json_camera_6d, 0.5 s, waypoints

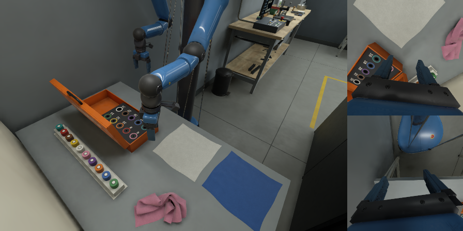R -215 -325 1159, -4 72 69, 86 37 -34, 94. L -85 65 698, -4 72 69, -10 68 -72, 63. Base. Camera 701, 4 -73 -69
{"right": {"position": [-0.215, -0.325, 1.159], "rotation": [0.505, -0.580, 0.640, 0.862, 0.372, -0.343], "gripper": 0.094}, "left": {"position": [-0.085, 0.065, 0.698], "rotation": [0.995, 0.096, -0.043, -0.097, 0.683, -0.724], "gripper": 0.063}, "base": [0.000, 0.000, 0.000]}

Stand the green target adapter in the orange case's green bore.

{"right": {"position": [-0.215, -0.325, 1.159], "rotation": [0.505, -0.579, 0.640, 0.862, 0.372, -0.343], "gripper": 0.094}, "left": {"position": [-0.086, 0.096, 0.705], "rotation": [0.869, 0.366, -0.333, -0.493, 0.582, -0.647], "gripper": 0.057}, "base": [0.000, 0.000, 0.000]}
